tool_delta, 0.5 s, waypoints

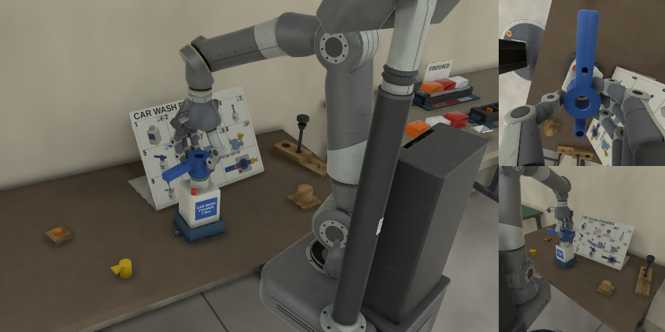R -90 680 1152, 0 100 0, -79 0 61, 55, tips 0 -40 175, 30 23 177, 0 39 178, -30 24 178. Base. Camera 911, 3 52 86, 100 -6 0

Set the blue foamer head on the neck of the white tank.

R500500520500500500485t500535488i500480493m500479495r500479493 B500500500
